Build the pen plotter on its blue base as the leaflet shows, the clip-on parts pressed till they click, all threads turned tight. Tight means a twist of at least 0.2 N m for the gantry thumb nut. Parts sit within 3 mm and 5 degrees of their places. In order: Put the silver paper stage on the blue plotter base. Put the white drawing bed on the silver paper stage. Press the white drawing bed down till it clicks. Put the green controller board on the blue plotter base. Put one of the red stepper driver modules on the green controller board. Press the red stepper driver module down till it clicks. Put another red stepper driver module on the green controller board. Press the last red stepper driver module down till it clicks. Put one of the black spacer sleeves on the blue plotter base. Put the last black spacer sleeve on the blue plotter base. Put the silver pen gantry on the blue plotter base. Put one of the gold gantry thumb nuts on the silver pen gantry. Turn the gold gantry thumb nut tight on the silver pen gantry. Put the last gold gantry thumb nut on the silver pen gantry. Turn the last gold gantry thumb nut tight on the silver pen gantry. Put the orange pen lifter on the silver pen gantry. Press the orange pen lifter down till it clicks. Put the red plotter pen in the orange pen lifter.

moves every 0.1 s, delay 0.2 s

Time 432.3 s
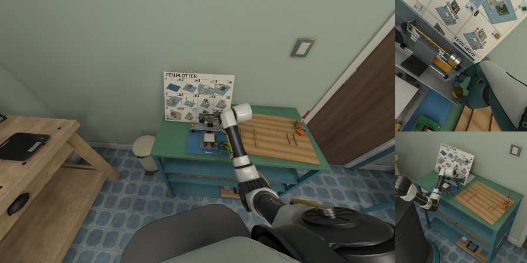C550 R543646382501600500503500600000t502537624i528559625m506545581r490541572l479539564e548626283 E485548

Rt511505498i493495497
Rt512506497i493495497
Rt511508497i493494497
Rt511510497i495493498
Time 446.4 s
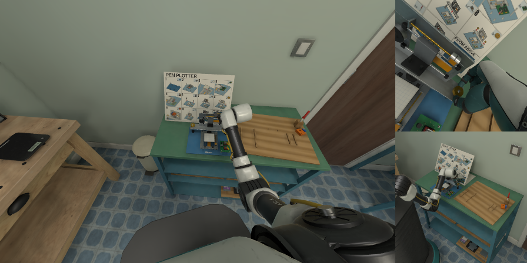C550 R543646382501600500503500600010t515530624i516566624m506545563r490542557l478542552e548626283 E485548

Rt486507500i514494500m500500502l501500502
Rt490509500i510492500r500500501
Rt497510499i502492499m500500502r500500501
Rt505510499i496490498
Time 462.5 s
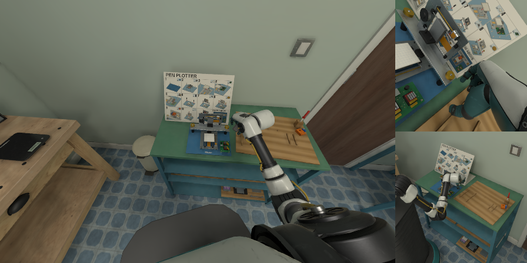C550 R553643375504599516460487591036t515512625i515582625m507543574r490540566l478539559e575623272 E485548

R506500495501482496500
R505500495501482496500
R505500496501482496500
R505500496502482496500
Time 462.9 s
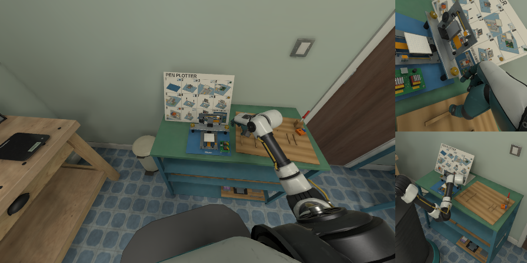C550 R556643374505598519436488576036t515512625i515582625m507543574r490540566l478539559e585617271 E485548

R505500495502482496500
R505500495501481496500
R505500495501481495500
R505499496501482495500
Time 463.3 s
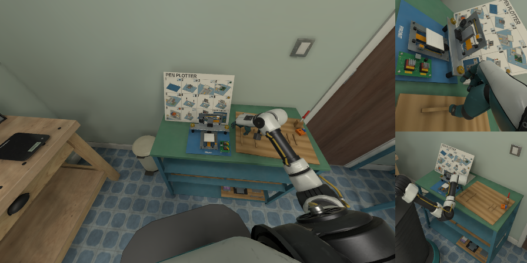C550 R558644372505597523418491556036t515512625i515582625m507543574r490540566l478539559e591612272 E485548

R505499496501482495500
R505500495501482495500
R505500495501482495500
R505500495501482495500
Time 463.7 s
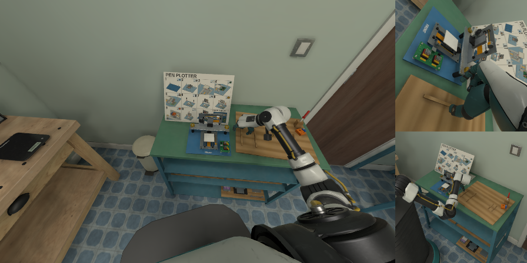C550 R561644371506596526405497531036t515512625i515582625m507543574r490540566l478539559e592609275 E485548

R505500495501482494500
R505500495501483494500
R505500495501483494500
R504499496501483494500
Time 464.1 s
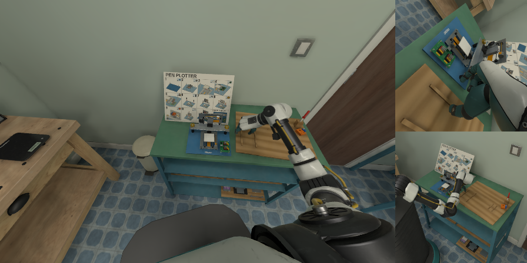C550 R563645369506595529400505505036t515512625i515582625m507543574r490540566l478539559e592608279 E485548

R504499496501484494500
R503499496501488495500
R502499497500492497500
R501499498
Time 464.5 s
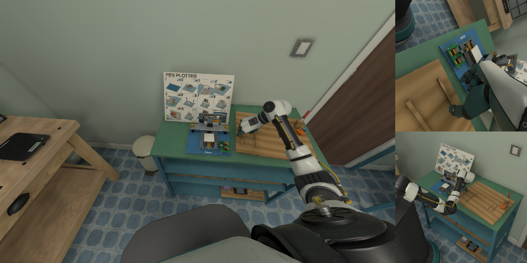C550 R565646367507594532403514480036t515512625i515582625m507543574r490540566l478539559e589608282 E485548

hold
hold
R499498499
hold
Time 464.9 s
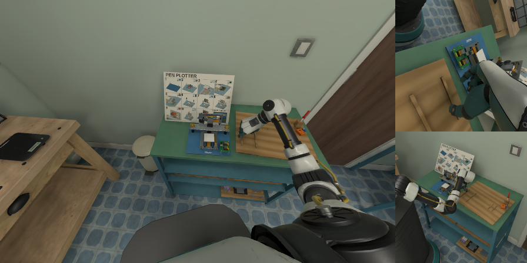C550 R566646367507594533405516474036t515512625i515582625m507543574r490540566l478539559e588608283 E485548

B500497500
B499492500
B499487500
B498482500
B498476500
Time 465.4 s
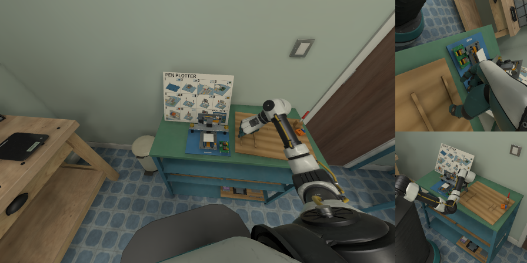C550 R567646367507594533405517474036t515512625i515582625m507543574r490540566l478539559e589608283 E485548

B497471500
B497467500
B496463500
B496459500
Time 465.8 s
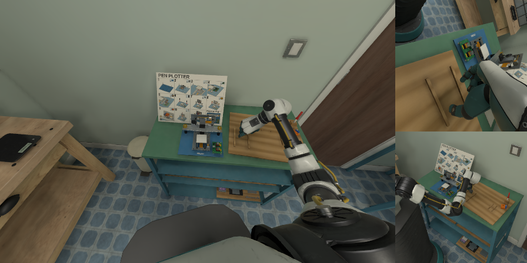C550 R567646367507594533405516474036t515512625i515582625m507543574r490540566l478539559e587608283 E485548

B496456500
B496454500
B495452500
B495452500
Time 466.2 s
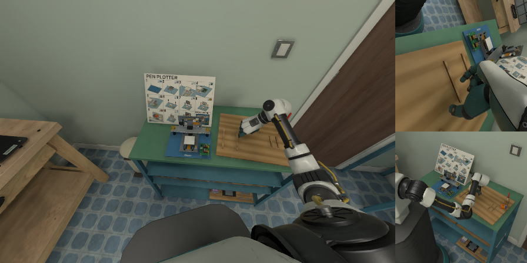C550 R567646367507594533405516474036t515512625i515582625m507543574r490540566l478539559e586608283 E485548

B495451500
B495451500
B496451500
B496453500
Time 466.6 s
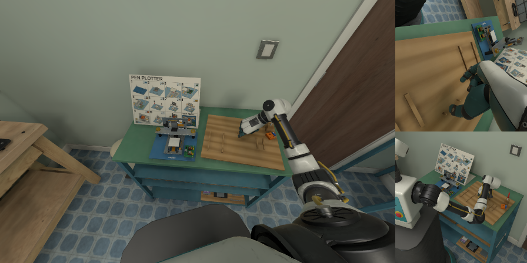C550 R566646367507594533405516474036t515512625i515582625m507543574r490540566l478539559e585608283 E485548

B496456500
B496458500
B496462500
B496465500
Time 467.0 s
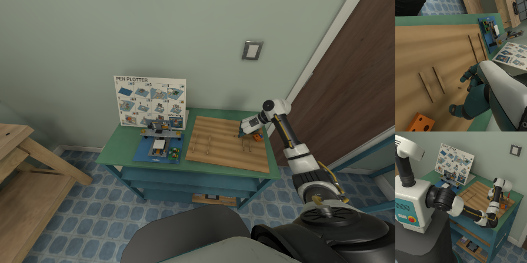C550 R566646367507594533405516474036t515512625i515582625m507543574r490540566l478539559e585608282 E485548

B497469500
B498474500
B498479500
B498485500
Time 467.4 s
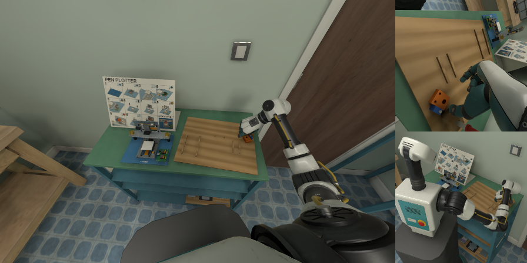C550 R566646367507594533405516474036t515512625i515582625m507543574r490540566l478539559e586608283 E485548

B499490500
B500495500
hold
hold
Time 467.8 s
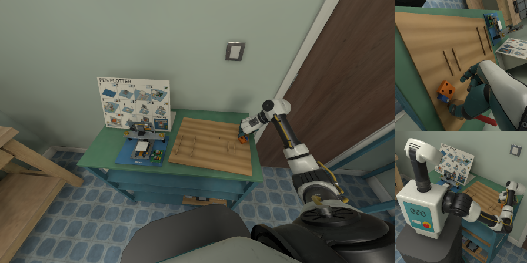C550 R566646367507594533405516474036t515512625i515582625m507543574r490540566l478539559e587608283 E485548

hold
hold
R501501501497500502500
R501503502494500504500
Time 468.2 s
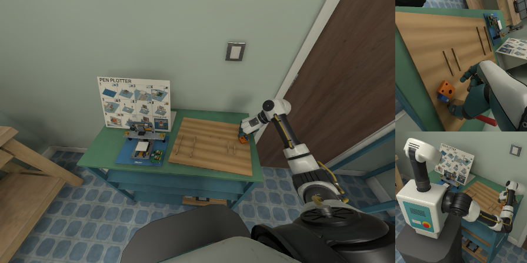C550 R566646367507594533405516474036t515512625i515582625m507543574r490540566l478539559e588608283 E485548

R501507504491499506500
R502510505489499507500
R501515505490499506500
R500518502494500503500
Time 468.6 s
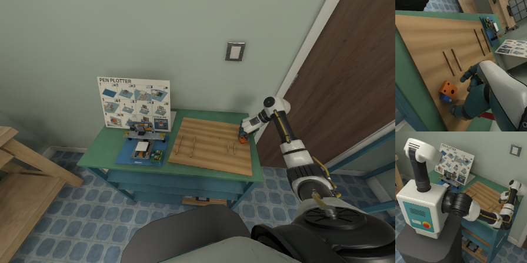C550 R567649368500597523404507472036t515512625i515582625m507543574r490540566l478539559e585607288 E485548

R499517500497500501500
R499512498
R500505498
hold
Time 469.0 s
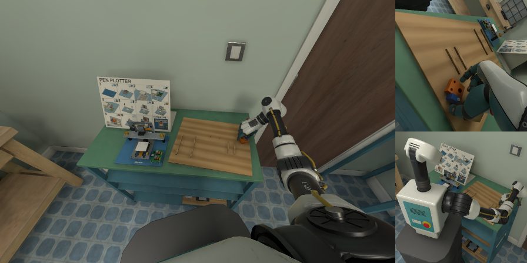C550 R567657369495599514404500471036t515512625i515582625m507543574r490540566l478539559e578606294 E485548

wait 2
R499498499t500507500i500489500
hold
Ri500493500
Rt500501500
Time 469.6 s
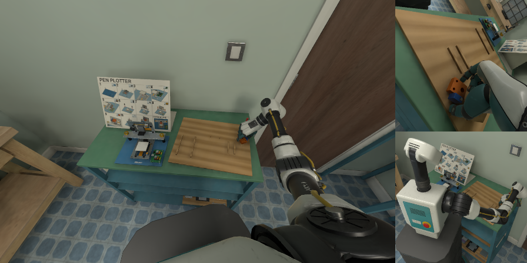C550 R567658369496599515404500471034t515513625i515580626m507543574r490540566l478539559e577607295 E485548

Rt501507499i501494499m500500499r500500499
Rt501512498i501488498m500500497r500500497l501501498
Rt501516497i502485497
Rm500500497r500500497l501501497
Rt501515497i502484496m500500497r500500497
Rm500500497l500500498
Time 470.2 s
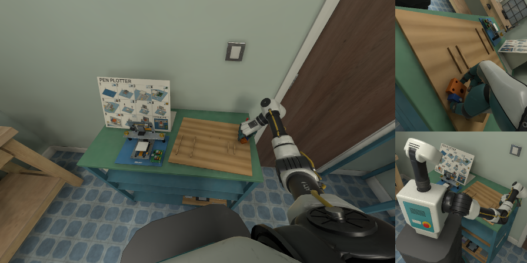C550 R567658369496599515404500471026t515518624i515574626m507544571r490540563l479540558e577607295 E485548

Rm500500497r500500497l500500498
hold
Ri501485497m500500497r500501497l500501498
R499492499
R499482499m500500497r500501498l500501498
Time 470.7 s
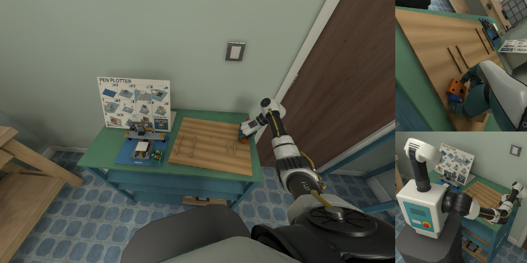C550 R567658369496599515404500471026t515517624i516573625m507544568r490540560l479540555e577607295 E485548

R500468499
R500455498m500501498r500501498l500501498
R500446499
R499443499
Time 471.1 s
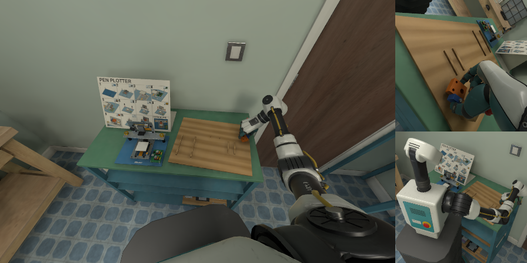C550 R567651369496599515404500471026t515517624i515573625m507544564r490541558l478541552e579606294 E485548

R500444499500503501500m500501499r499501499
R501449500499507501500
R502460501498512502500
R503475502497516502500
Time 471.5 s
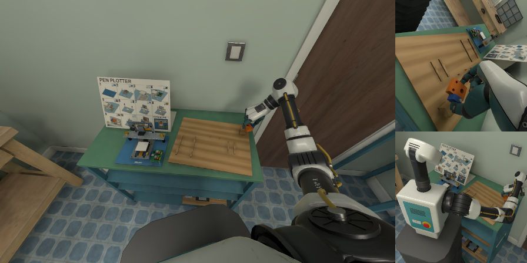C550 R567628369496599515404500473027t515517624i515573625m507545563r490542556l478542551e586599295 E485548

R504485502497519502500
R504490502498519503500
R504492502498519503500
R504494501498519502500
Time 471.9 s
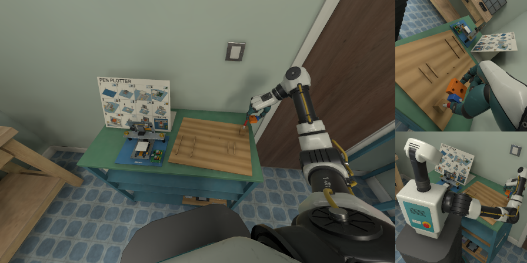C550 R569617370496599512400497495027t515517624i515573625m507545563r490542556l478542551e592594294 E485548

R504495502498520501500
R504496502498520501500
R503497502498519502500
R503497502498519502500
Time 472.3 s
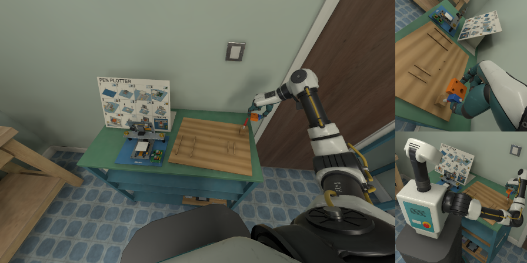C550 R571615371496599510403494523027t515517624i515573625m507545563r490542556l478542551e598592288 E485548

R504497502498520501500
R504498502498520501500t500516498r500501500
R504499502498519501500
R504498502498519501500
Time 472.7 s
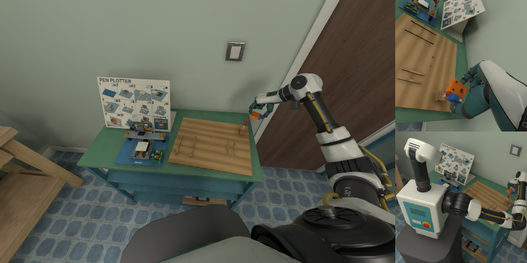C550 R573614372497600508414493551027t515517624i515573625m507545563r490542556l478542551e603589283 E485548

R504498503498519501500
R504498503498520500500
R503499502498520500500
R503498502498519500500
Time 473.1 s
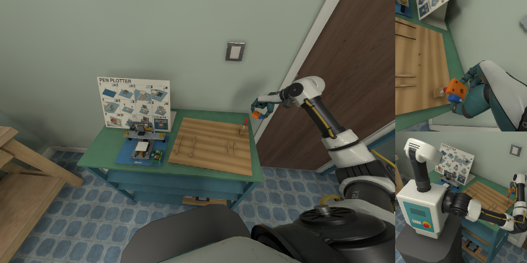C550 R575614374497600505432494573027t514517625i515573625m507545563r490543556l478542551e607587279 E485548

R503498503498519500500
R503499503498519500500
R503499502498520500500
R504498502498520499500
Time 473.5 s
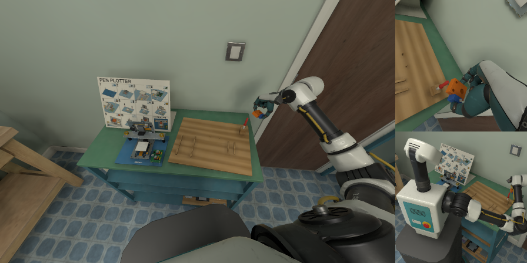C550 R577614375497600503455496589027t514517625i515573625m507545563r490543556l478542551e606589278 E485548

R504498503498520499500
R503498503498520499500
R503499502498519499500
R503498502498519499500
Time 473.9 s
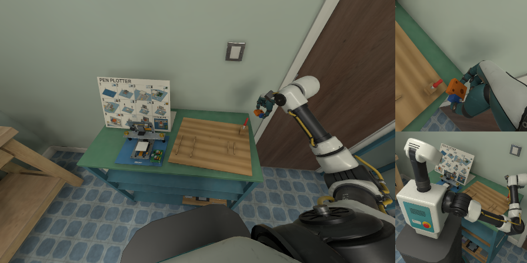C550 R579614377498600501484499599027t514517625i515573625m507545563r490543556l478542551e602595279 E485548

R503498502498519499500
R503498502498519498500
R504499503498520498500
R503499503498520498500
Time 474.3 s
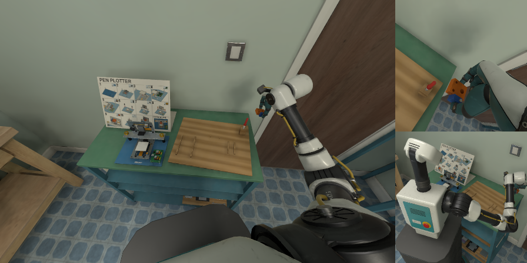C550 R581614378498600498512502599027t514517625i515573625m507545563r490543556l478542551e593602284 E485548

R503498502498519498500
R503498502498519498500
R504498502498520498500
R504498502498519498500
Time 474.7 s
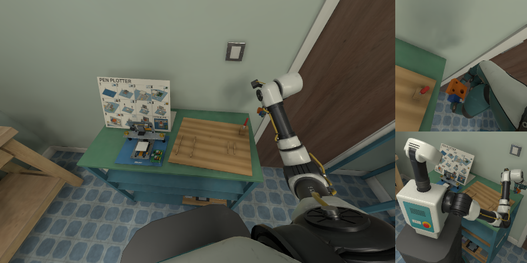C550 R583614379499600496540504591027t514517625i515573625m507545563r490543556l478542551e581608290 E485548

R504498502498519498500
R504498502498519497500
R503498502498520497500
R503498502498519497500
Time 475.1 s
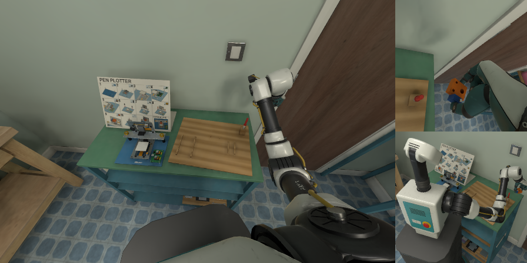C550 R585614380499600493565506576027t514517625i515573625m507545563r490543556l478542551e571608297 E485548

R503498503499519497500
R504498502499520497500
R504498502498520497500
R504498502498519497500
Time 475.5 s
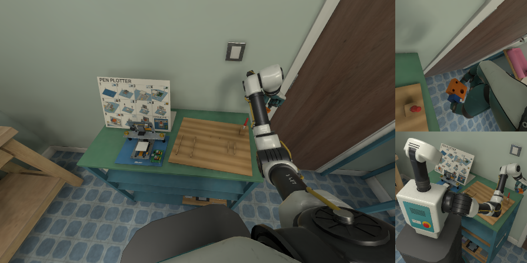C550 R587614381501600491584505554027t514517625i515573625m507545563r490543556l478542551e562606304 E485548

R504498502499519497500
R503498502499518497500
R502498501499515497500
R502498500499511498500
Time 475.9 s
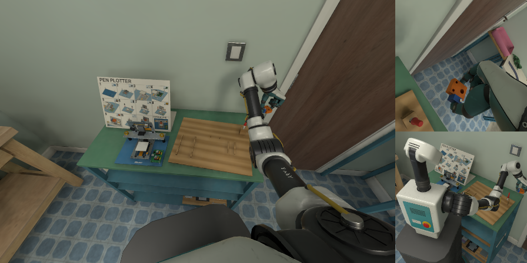C550 R589614383501599488596502527027t514517625i515573625m507545563r490543556l478542551e556600309 E485548

R501498499499507499500
hold
R499498499
hold
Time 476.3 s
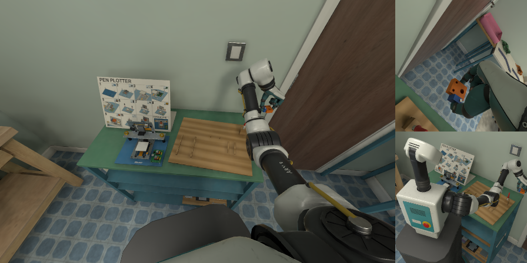C550 R590614383502599486599500510027t514517625i515573625m507545563r490543556l478542551e553596313 E485548

hold
B500501500
B501505499
B502511498
B502518498
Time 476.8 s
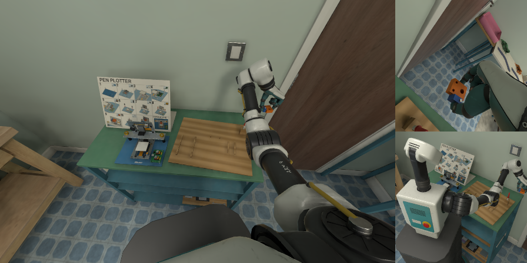C550 R590614383502599486600500510027t514517625i515573625m507545563r490543556l478542551e553595313 E485548

B503524497
B504529496
B505535496
B506540495
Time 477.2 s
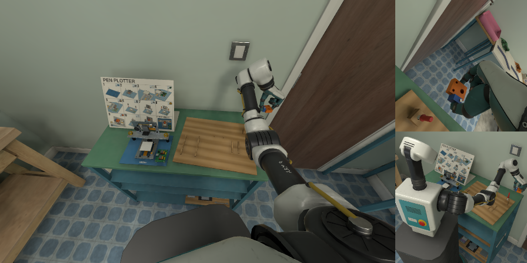C550 R589614383502599486599500510027t514517625i515573625m507545563r490543556l478542551e553596314 E485548

B507544494
B508549493
B508554493
B509558493
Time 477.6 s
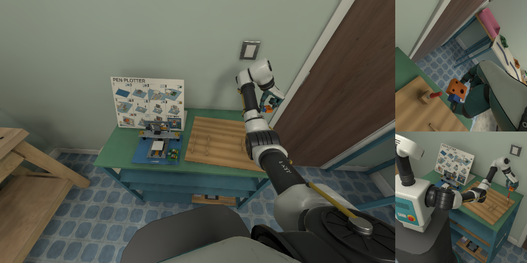C550 R589614384502599486599500510027t514517625i515573625m507545563r490543556l478542551e554595314 E485548

B509562492
B510564491
B510566491
B510570491
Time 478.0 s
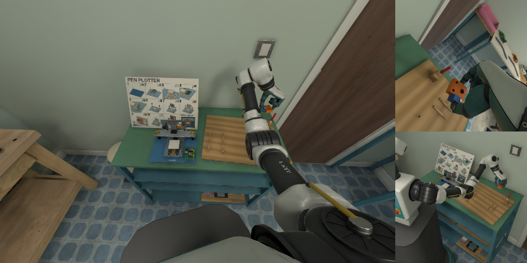C550 R590614383502599486599500510027t514517625i515573625m507545563r490543556l478542551e556595314 E485548

B510570491
B511573491
B512573491
B512575490
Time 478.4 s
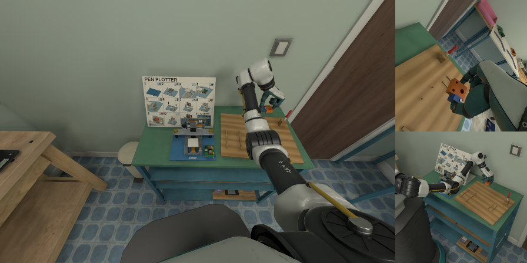C550 R590614384502599486599500510027t514517625i515573625m507545563r490543556l478542551e556595314 E485548

B511573490
B511573490
B511571491
B510570491
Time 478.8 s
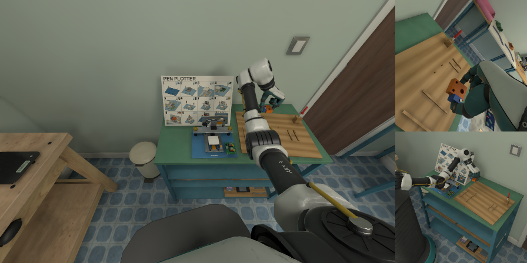C550 R590614384502599486599500510027t514517625i515573625m507545563r490543556l478542551e557595314 E485548

B510566492
B510563492
B509560492
B508557492
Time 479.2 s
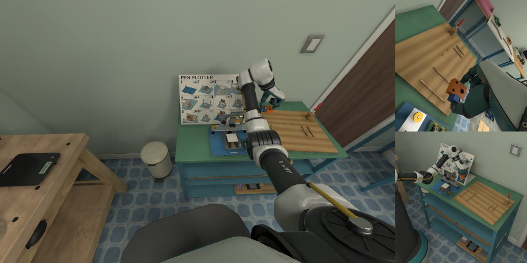C550 R590614384502599486599500510027t514517625i515573625m507545563r490543556l478542551e557595314 E485548

B508555493
B508550493
B507545494
B506540495
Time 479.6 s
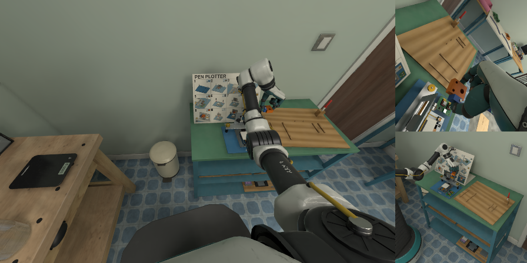C550 R590614384502599486600500510027t514517625i515573625m507545563r490543556l478542551e556595314 E485548

B505535496
Rt502516497 B504529496
B503524497
B503518498
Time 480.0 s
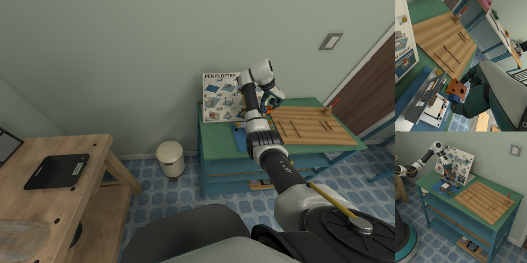C550 R591614384502599486599500510027t514517625i515573625m507545563r490543556l478542551e555595314 E485548

B502511498
B501505499
hold
hold
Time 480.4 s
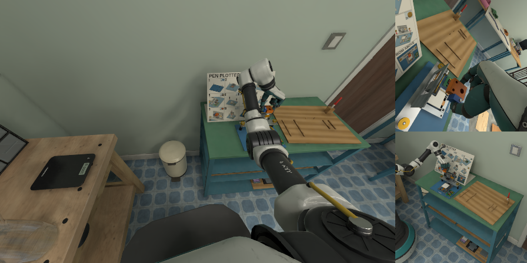C550 R591614384502599486599499510027t515518625i515573625m507545563r490543556l478542551e554595314 E485548

hold
hold
R500506499
R503516499
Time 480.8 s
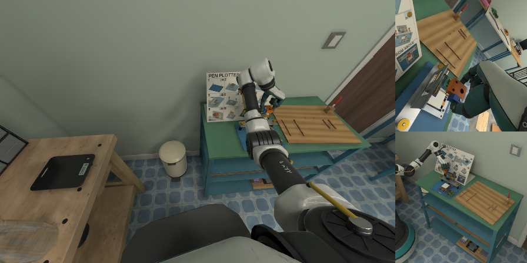C550 R590614383502599486600500510027t515518625i515573625m507545563r490543556l478542551e553595313 E485548

R507526500499500500500
R508530501
R505526500
R501519499
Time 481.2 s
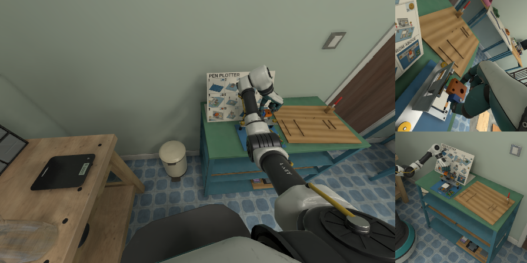C550 R592623384502599485599500510027t515518625i515573625m507545563r490543556l478542551e554597312 E485548

R499509498
hold
hold
hold
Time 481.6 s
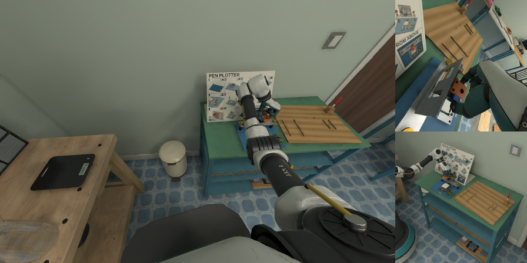C550 R593630384502599485599500510027t515518625i515573625m507545563r490543556l478542551e554599311 E485548

R498499497500500501500
R497501495500500502500
R497504495
R498508497
R499509499
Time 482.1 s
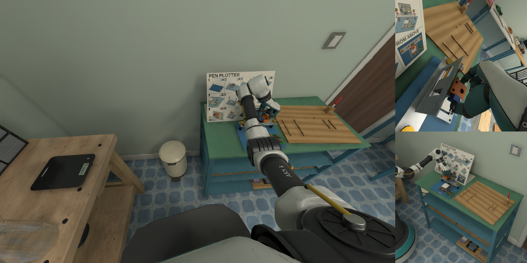C550 R593631383500599485599501510027t515518625i515573625m507545563r490543556l478542551e554600310 E485548

R499509499t500516497
hold
R499500498
R500498498
